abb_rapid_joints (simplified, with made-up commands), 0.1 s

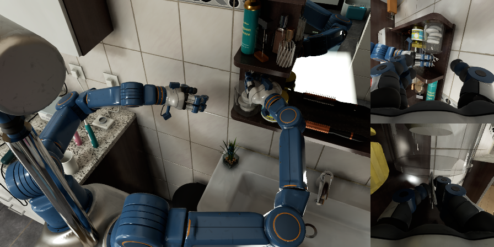R joints -109 -81 -80 91 -35 34 -151, 611 -263 1301, 68 74 0, -74 68 0, 3, tips 0 -14 117, 15 11 121, -16 11 121. L joints 33 92 97 126 45 -65 148, 485 -111 1280, 64 -69 -34, 67 72 -19, 62, tips 0 43 116, 15 -41 118, -15 -42 117. Torso joints 339. Camera -213 -455 1967, 60 34 -72, 43 -90 -7
T_ROB_R: MoveAbsJ [-108.8,-81.2,-80.4,90.8,-35.4,34.3,-150.6], v10, fine, tool0;
T_ROB_R: g_MoveTo 2.9;
T_ROB_R: Set_thumb [0.0,-14.2,116.6];
T_ROB_R: Set_index [15.0,11.3,121.0];
T_ROB_R: Set_middle [-15.5,11.3,121.0];
T_ROB_L: MoveAbsJ [32.7,91.7,96.8,126.5,44.7,-65.3,147.7], v10, fine, tool0;
T_ROB_L: g_MoveTo 62.3;
T_ROB_L: Set_thumb [0.0,43.4,116.0];
T_ROB_L: Set_index [14.9,-41.4,117.6];
T_ROB_L: Set_middle [-15.2,-41.6,117.3];
Set_torso [339.1];

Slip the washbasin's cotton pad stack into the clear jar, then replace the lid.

T_ROB_R: MoveAbsJ [-108.8,-81.2,-80.4,90.8,-35.4,34.4,-150.6], v10, fine, tool0;
T_ROB_R: g_MoveTo 6.5;
T_ROB_R: Set_thumb [0.0,-16.2,115.6];
T_ROB_R: Set_index [15.1,12.9,117.8];
T_ROB_R: Set_middle [-15.5,15.3,118.0];
T_ROB_L: g_MoveTo 62.8;
T_ROB_L: Set_thumb [0.0,43.1,116.0];
T_ROB_L: Set_index [15.0,-40.8,117.6];
T_ROB_L: Set_middle [-15.2,-41.3,118.0];
